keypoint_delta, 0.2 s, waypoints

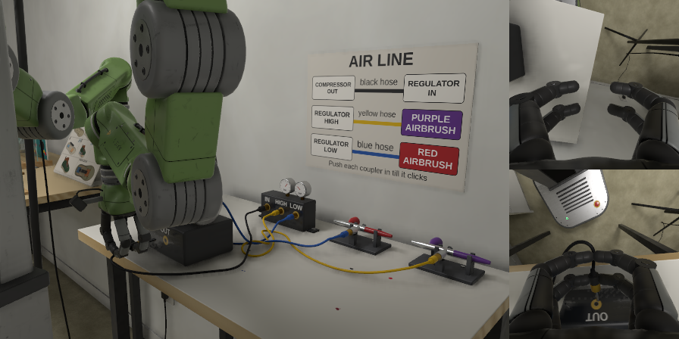R -255 327 785, 3 100 3, -65 0 76, 0, tips 18 -7 131, 18 6 131, -18 12 129, -18 -13 129. L -363 227 1127, 0 100 0, -82 0 57, 40, tips 19 28 130, 18 -28 131, -18 -28 131, -18 28 131. Base. Camera 362, 0 20 98, 100 0 0

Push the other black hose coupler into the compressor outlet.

R502502506503501495500501504t500517485i500473478m500475483r500525483 L500500500501500500501500500t500500501i500500500m500499500r500500500 B500500500
